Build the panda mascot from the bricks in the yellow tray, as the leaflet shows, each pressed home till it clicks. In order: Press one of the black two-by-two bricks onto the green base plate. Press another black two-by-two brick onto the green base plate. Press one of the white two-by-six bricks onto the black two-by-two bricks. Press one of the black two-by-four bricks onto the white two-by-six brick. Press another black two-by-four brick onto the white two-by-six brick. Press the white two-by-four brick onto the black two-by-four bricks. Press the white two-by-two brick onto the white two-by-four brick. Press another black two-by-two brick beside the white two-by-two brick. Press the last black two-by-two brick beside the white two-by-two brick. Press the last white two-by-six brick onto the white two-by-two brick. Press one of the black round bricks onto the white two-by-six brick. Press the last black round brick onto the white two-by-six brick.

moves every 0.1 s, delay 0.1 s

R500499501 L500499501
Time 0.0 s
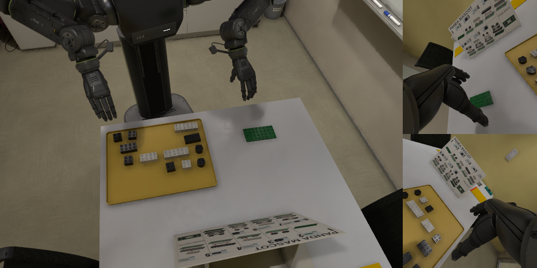C554 R432664394500600500546500411080t513490603i518589604m503590605r489590602l476588586e356608452 L536683432500600500454500589080t513510603i518411604m503410605r489410602l476412586e563632519

B499497494
B496489480
L498499501 B492478462
B488469446
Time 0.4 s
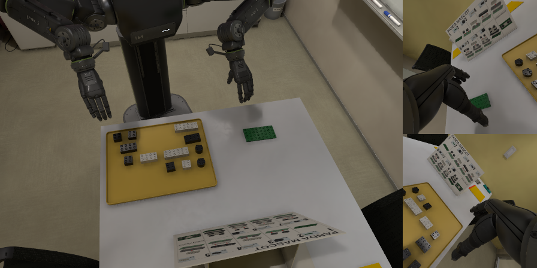C554 R426663394499600500543500409080t513490603i518589604m503590605r489590602l476588586e352608453 L531684429499600500457499590080t513510603i518411604m503410605r489410602l476412586e561632516

B486465438
B486465438
B488470446
B491478460
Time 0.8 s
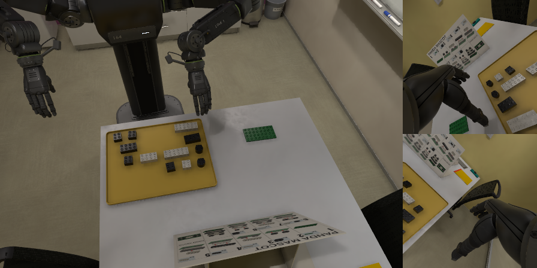C554 R384664397500600500526500404080t513490603i518589604m503590605r489590602l476588586e325608468 L494683413501600500473500596080t513510603i518411604m503410605r489410602l476412586e542631496

B495489480
hold
hold
hold
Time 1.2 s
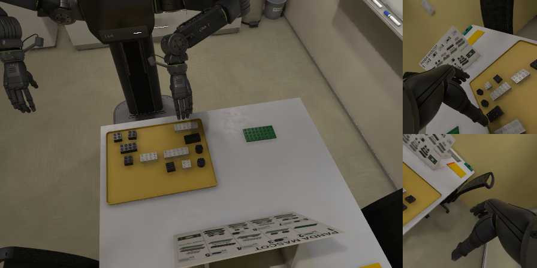C554 R373663400500600500521500402080t513490603i518589604m503590605r489590602l476588586e315608475 L484683410500600500478500598080t513510603i518411604m503410605r489410602l476412586e532632488

hold
hold
hold
hold
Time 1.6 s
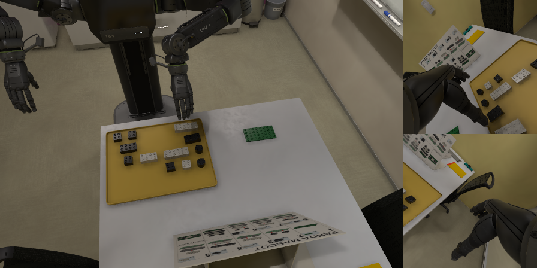C554 R373664400500600500521500402080t513490603i518589604m503590605r489590602l476588586e315608475 L484683410500600500478500598080t513510603i518411604m503410605r489410602l476412586e532632488

hold
hold
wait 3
Li501500500r500513501l500504502
Li502500500m501500500r500537494l502524506
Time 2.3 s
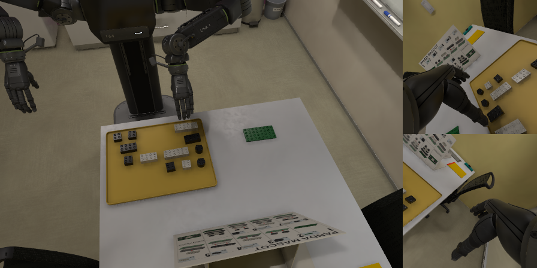C554 R373663400500600500521500402080t513490603i518589604m503590605r489590602l476588586e315608475 L484683410500600500478500598080t513510603i518411604m503410605r489410602l476412586e532632488

Lm502500500r502553471l505549493
Lr502541456l506550469
Ll504529462
Ll501506473
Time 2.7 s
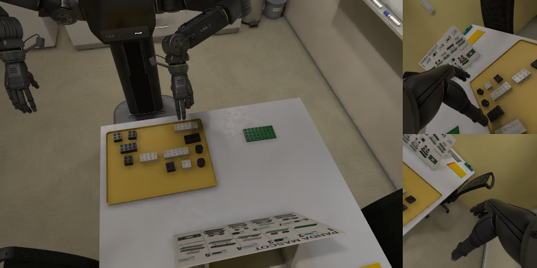C554 R373664400500600500521500402080t513490603i518589604m503590605r489590602l476588586e315608475 L484683410500600500478500598080t513510603i520411604m505410605r491464576l481461580e532632488

Lr500500496l500499491
L500500501t500499500i500504501m500502500r500500496l500500495
R496499504 L499505497t500493501i500510501m500507500
R491499508 L497512492t500489501i500514501m500512500
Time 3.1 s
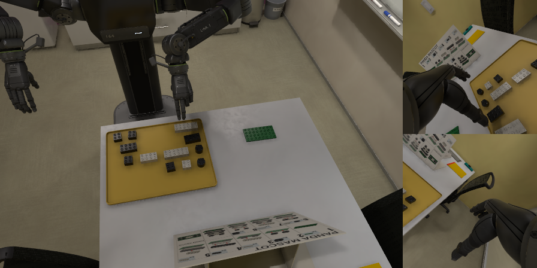C554 R374663400500600500521500402080t513490603i518589604m503590605r489590602l476588586e315608475 L484683410500600500478500598080t513510603i520412605m505411605r491467558l482467553e532632488

R483499514 L495523483500499500500t500485501i500512500m500512500
R476499520 L492534475500498500500t500487500i500511500m500512500
R468500526 L490545467t500488500i500510500m500512500
R462500531 L488552462499498500500t500493500i500504500m500510500e473523464
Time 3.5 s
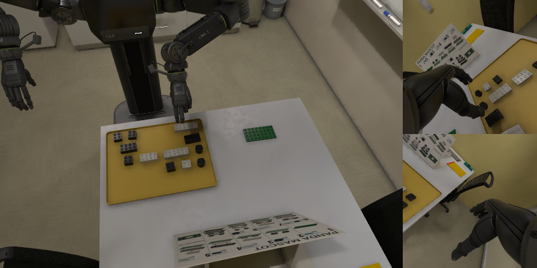C554 R369663403500600500521500402080t513490603i518589604m503590605r489590602l476588586e310611479 L483689406500600501478499597056t513495605i520428605m505425605r491467556l482468550e530634483

R462500531 L488557459499497500500t500494500i500504500m500505500
R466500529e472546527 L487558458m500501500
R474500523e483531522 L488556460499497500500t501487498i500507499m500504499r500499498l501499499
R481500518e491515519 L490551463t499500500i500501500m500501500r500499500l501500500
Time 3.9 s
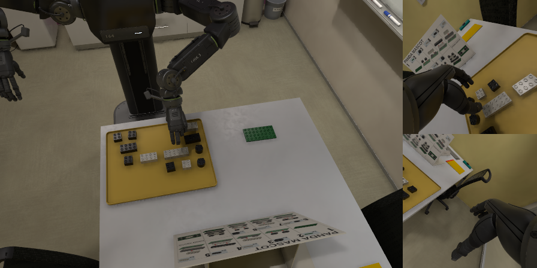C554 R357663412501600499521499402080t513490603i518589604m503590605r489590602l476588586e299626489 L479707393500600502475498597041t513487604i520434606m505434605r491467556l482468550e521642471

R489500512 L492541471498498500500t500502500
L495530479r500500501
L497518488498499500500
L499509494t500501500
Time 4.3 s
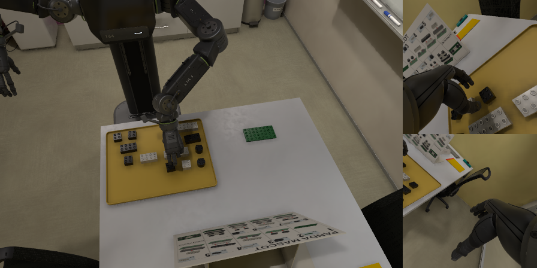C554 R352664416500600500521500402080t513490603i518589604m503590605r489590602l476588586e296630494 L476721382500600501473499596038t513486604i520436606m505435605r491466556l482467550e511652463

R500499502
hold
hold
hold
hold
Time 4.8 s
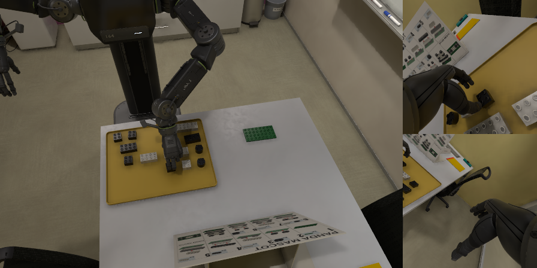C554 R352664416500600500521500402080t513490603i518589604m503590605r489590602l476588586e296630495 L476724380500600500472500596039t513487604i520435606m505435605r492466556l482467550e509654462

R501499502
R501498503 L501498502
hold
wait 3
L500505501
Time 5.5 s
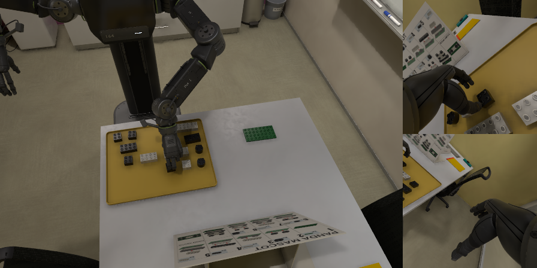C554 R352663417500600500521500402080t513490603i518589604m503590605r489590602l476588586e296630495 L476723380500600500472500596039t513487604i520435606m505435605r492466556l482467550e510654463

L499511502
L498516502
L499517502
L499518502
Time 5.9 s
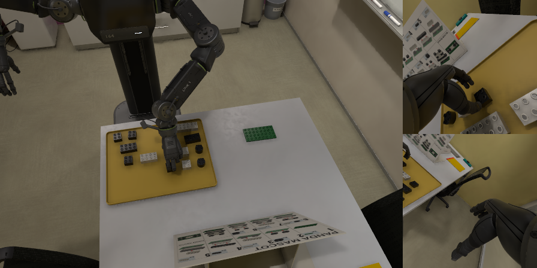C554 R352663417500600500521500402080t513490603i518589604m503590605r489590602l476588586e296630495 L475727381500600500472500596039t513487604i520435606m505435605r492466556l482467550e509655462

L500517501
L500516501
L501515501
L501510501
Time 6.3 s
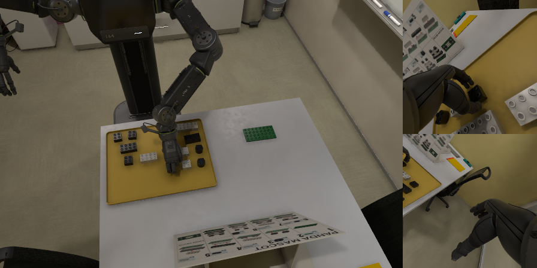C554 R352663417500600500521500402080t513490603i518589604m503590605r489590602l476588586e296630495 L475733381500600500472500596039t513487604i520435606m505435605r492466556l482467550e508659462

hold
hold
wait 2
Lt500495500i500505500m500505500
hold
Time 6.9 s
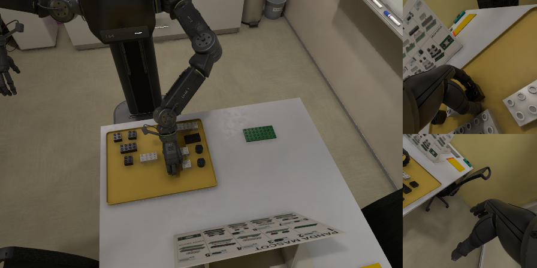C554 R352663417500600500521500402080t513490603i518589604m503590605r489590602l476588586e296630495 L475735381500600500472500596039t513487604i520435606m505435605r492466556l482467550e507661462

Li500506500m500505500
Lt500496500i500506500m500505500
Lt500501500i500504500m500505500
Li500500499m500503500
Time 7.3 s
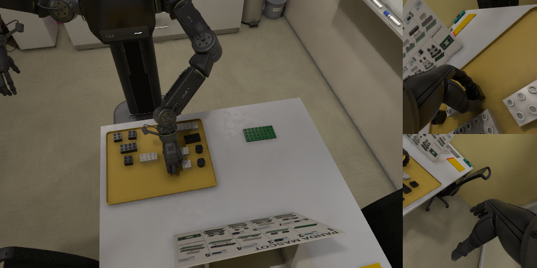C554 R352663417500600500521500402080t513490603i518589604m503590605r489590602l476588586e296630495 L475735381500600500472500596029t513483604i520441606m505440605r492466556l482467550e507661462

Lt501491499i500505499m500503499r500500499l500500499
Lt501481496i499508498m500505498r500500497l500500498
Lt502475493i499512497m500508496
Lt502477493m500509496l501500498
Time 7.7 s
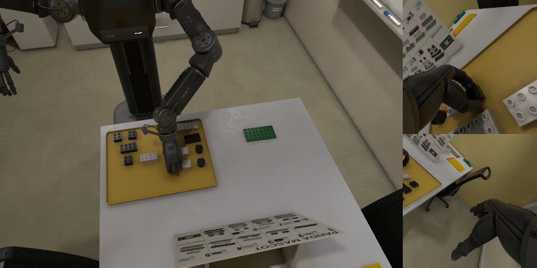C554 R352663417500600500521500402080t513490603i518589604m503590605r489590602l476588586e296630495 L475735381500600500472500596027t513482605i520443605m505442605r492466555l482467549e507661462

L500495501t502477493i498514496m499511496r500500498l501500498
L500488501r500500498e501492500
L503476502r500500498l500500498e505485501
L507465504e511477505
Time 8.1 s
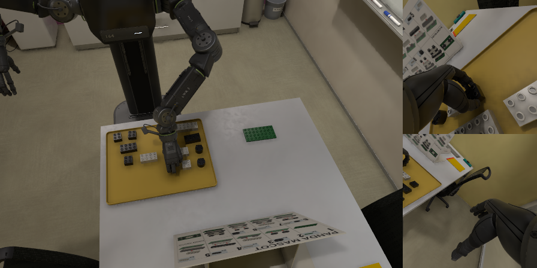C554 R352663417500600500521500402080t513490603i518589604m503590605r489590602l476588586e296630495 L475733381500600500472500596026t513481604i520443605m505442605r492466552l483467547e508660462

L520463510r500500498l500500498e523477512
L536472517500501500500e533482521
L552484524500502500500e541486529
L561494528r500499498l500499499
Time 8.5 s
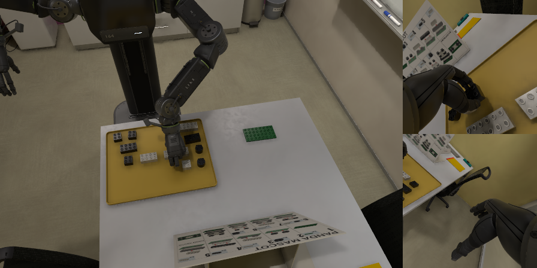C554 R352663417500600500521500402080t513490603i518589604m503590605r489590602l476588586e296630495 L480723383500600500472500596026t513481604i519443605m505442605r492466550l482467545e514653465

L565498530500502500500
L565499530501502500500
L565499530501502500500e536496541
L565500530501502500500
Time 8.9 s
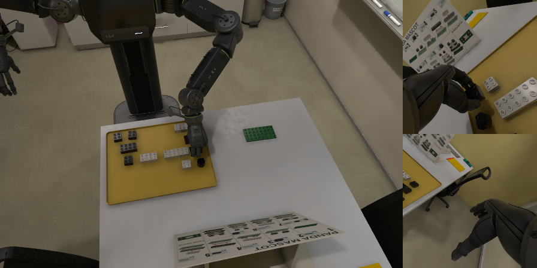C554 R352663417500600500521500402080t513490603i518589604m503590605r489590602l476588586e296630495 L500722392500600499475501597026t513481604i519443605m505442605r492466548l482466544e528651477

R500500502 L564500530500502500500r500499499l500499499
L565500530500502500500
L564500530
L565500529500502500500e519501539
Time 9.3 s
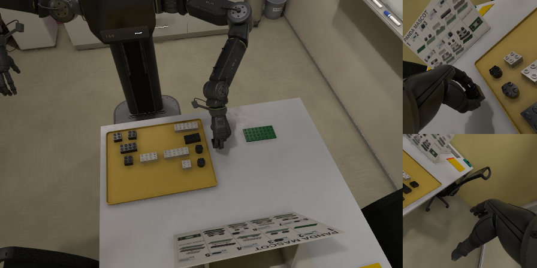C554 R352663417500600500521500402080t513490603i518589604m503590605r489590602l476588586e296630495 L520722401500600500477500597026t513481604i519443605m505442605r492465547l482466543e538650491

L565500529e515500535
L565499529500502500500e513501533
L564500530e511504531
L564499530500502500500e509505528
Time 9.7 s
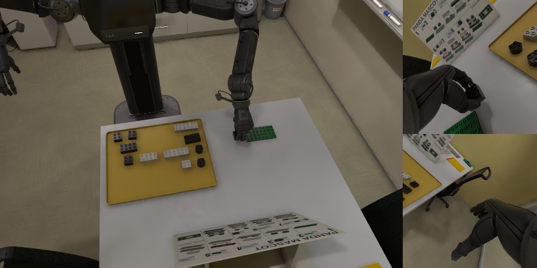C554 R352663417500600500521500402080t513490603i518589604m503590605r489590602l476588586e296630495 L541722411500600500479500598026t513481604i519443605m505442605r492465547l482465543e544651504

L563500529e506505523
L560502527
L551508524500501499500
L539516518500501499500
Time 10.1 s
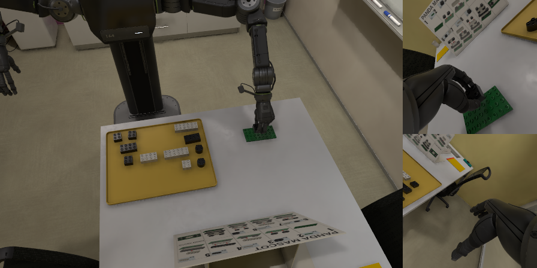C554 R352663417500600500521500402080t513490603i518589604m503590605r489590602l476588586e296630495 L562722420499600500481500598026t513481604i519443605m505442605r492465547l482465543e546652512

L525521512
L513523507
L505518503
L501511502
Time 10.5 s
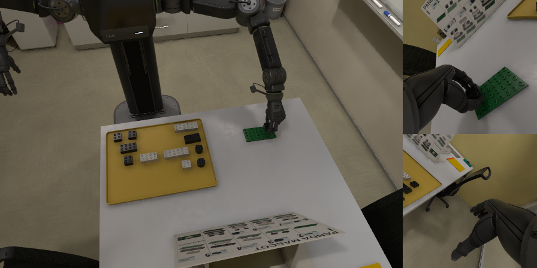C554 R352663417500600500521500402080t513490603i518589604m503590605r489590602l476588586e296630495 L572728425499600500482500598026t513481604i519443605m505442605r492465547l482465543e547656513

L500504501
hold
hold
hold
hold
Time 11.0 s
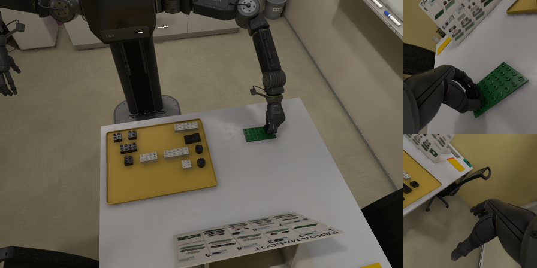C554 R352663417500600500521500402080t513490603i518589604m503590605r489590602l476588586e296630495 L572731425500600500482500598026t513481604i519443605m505443605r492465547l482465543e546657512

L499499500
L498499500
Lm500509497r499499499
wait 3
L500499501500499501500
L500500500500498501500
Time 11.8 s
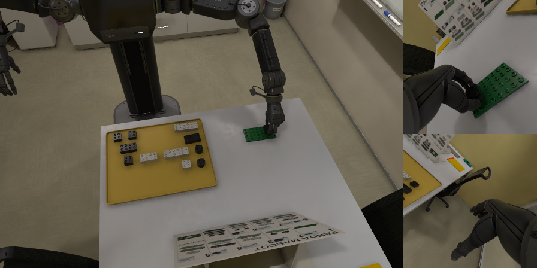C554 R352663417500600500521500402080t513490603i518589604m503590605r489590602l476588586e296630495 L572731425500600500482500598026t513481604i519443605m505442605r491464547l482465543e546657512

L500501500
L499503500
L499503501
L499503501
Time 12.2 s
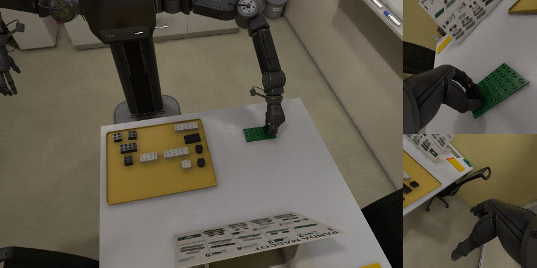C554 R352663417500600500521500402080t513490603i518589604m503590605r489590602l476588586e296630495 L572732425499600500480500598026t513481604i519443605m505442605r491464547l482465543e546657512

L500503501
L500503500
L500504500
L499505500
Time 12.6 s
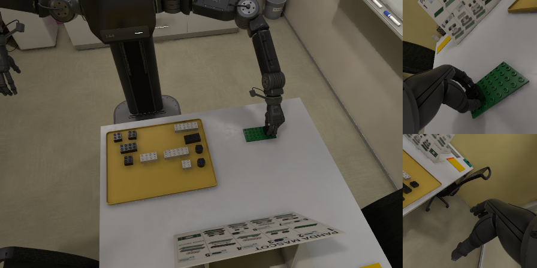C554 R352663417500600500521500402080t513490603i518589604m503590605r489590602l476588586e296630495 L572733425499600500480500598026t512481604i519443605m505442605r491464547l482465543e546658511

L499506501
L499507501
L500508501
L500509501
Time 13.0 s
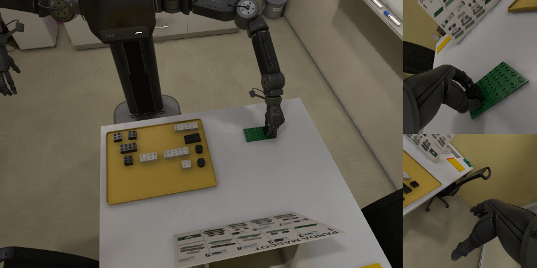C554 R352663417500600500521500402080t513490603i518589604m503590605r489590602l476588586e296630495 L572734425499600500480500598026t512481604i519443605m505442605r491464547l482465543e546659511

hold
hold
L500507501
hold
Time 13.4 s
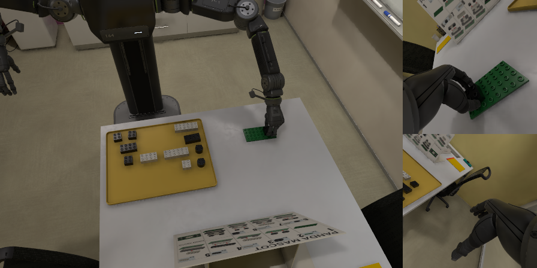C554 R352663417500600500521500402080t513490603i518589604m503590605r489590602l476588586e296630494 L572734425499600499480500598026t512482604i519444605m505443605r491464547l482465543e546659510

hold
L500504501t502482496i499509498m500506499
L500502501t501494499i500503499m500502500
L500500501t500501500i500499500m500499500
L500498501t500501500i500499500m500499500
L500497501t500501500i500498500m500498500
L499494502t500501500i500497500m500497500
